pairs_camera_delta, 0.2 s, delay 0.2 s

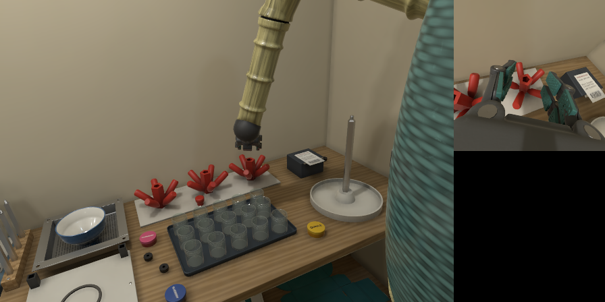R 87 -31 1167, 10 18 98, 99 5 -11, 60. Camera 673, -9 -90 -42

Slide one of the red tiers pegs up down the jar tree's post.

position x=+6 y=+30 z=+55 rotation rx=-0.7 ry=-7.6 rz=-9.0
